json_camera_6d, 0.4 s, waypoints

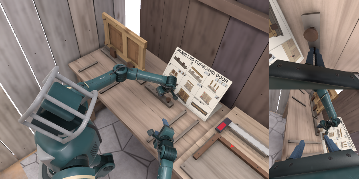R 130 187 1093, -3 -36 93, 46 -83 -31, 67. L 181 30 1465, -15 35 92, -92 28 -25, 7. Base. Camera 1170, 1 -66 -75
{"right": {"position": [0.130, 0.187, 1.093], "rotation": [-0.890, -0.415, -0.189, 0.455, -0.833, -0.313], "gripper": 0.067}, "left": {"position": [0.181, 0.030, 1.465], "rotation": [0.351, 0.892, -0.285, -0.925, 0.283, -0.254], "gripper": 0.007}, "base": [0.000, 0.000, 0.000]}

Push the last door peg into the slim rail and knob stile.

{"right": {"position": [0.130, 0.187, 1.093], "rotation": [-0.890, -0.415, -0.189, 0.456, -0.833, -0.313], "gripper": 0.067}, "left": {"position": [0.159, -0.037, 1.407], "rotation": [0.544, 0.768, -0.337, -0.839, 0.496, -0.223], "gripper": 0.000}, "base": [0.000, 0.000, 0.000]}
